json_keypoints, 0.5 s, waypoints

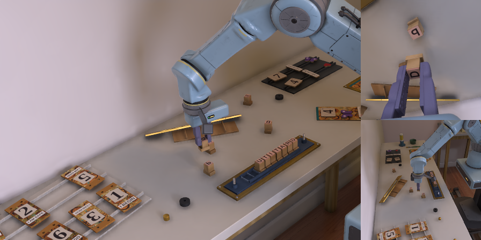R 572 265 86, 1 -1 -100, 24 97 0, 16. Camera -297 951 788, 70 -51 -50, -63 -77 -11
{"arm": {"points": [571.3, 265.2, 205.7, 567.7, 247.2, 85.7, 576.3, 282.0, 85.6]}}

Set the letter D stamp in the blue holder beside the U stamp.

{"arm": {"points": [490.3, 228.4, 205.6, 481.7, 223.6, 85.6, 500.1, 231.5, 85.6]}}
